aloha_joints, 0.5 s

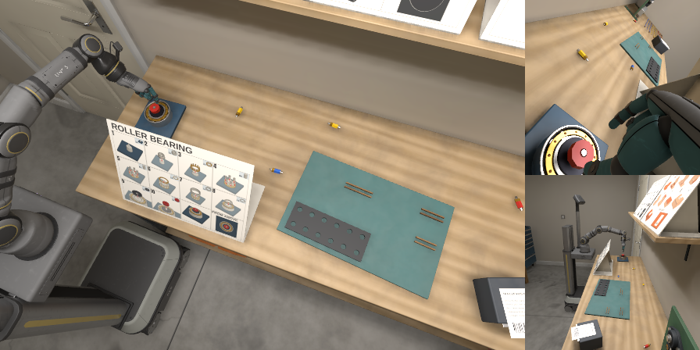R joints 12 45 12 59 -46 81 99, 580 -159 1004, 0 0 -100, -7 -100 0, 31, tips 13 10 104, 13 69 106, 6 37 57. Torso joints 543. Base. Camera 166 -773 1871, 32 18 -93, 37 -93 -5
[0.214, 0.782, 0.206, 1.022, -0.805, 1.414, 1.737, 0.38, 0.013, 0.010, 0.104, 0.013, 0.069, 0.106, 0.006, 0.037, 0.057, 0.543, 0.000, 0.000, 0.000]

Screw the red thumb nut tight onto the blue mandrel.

[0.218, 0.772, 0.224, 0.949, -0.808, 1.482, 1.685, 0.42, 0.012, 0.008, 0.104, 0.013, 0.071, 0.105, 0.006, 0.037, 0.062, 0.543, 0.000, 0.000, 0.000]
